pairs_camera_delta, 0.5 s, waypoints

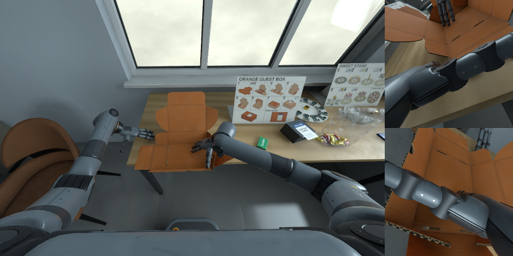R 96 151 707, 27 70 67, -87 -13 48, 96, tips 124 2 32, 33 144 95, 6 153 101, -22 144 97. L -343 89 795, -1 66 75, -97 18 -17, 96, tips 124 -1 32, 33 -143 96, 6 -153 102, -22 -147 94. Base. Head -1 50. Camera 1441, 0 -64 -77

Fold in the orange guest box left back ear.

R: position x=+3 y=+6 z=+4 rotation rx=-1.9 ry=+2.1 rz=-1.3 thumb thumb_x=+0 thumb_y=-1 thumb_z=-1 index index_x=+0 index_y=+2 index_z=-3 middle middle_x=+0 middle_y=-6 middle_z=+7 ring ring_x=+0 ring_y=+0 ring_z=+0 | L: position x=+44 y=+29 z=-17 rotation rx=+0.6 ry=+2.8 rz=+1.2 thumb thumb_x=+0 thumb_y=+1 thumb_z=+0 index index_x=+0 index_y=+1 index_z=+1 middle middle_x=+0 middle_y=+0 middle_z=-1 ring ring_x=+0 ring_y=+2 ring_z=+3 | base forward=+0 left=+0 turn_left=+0.0
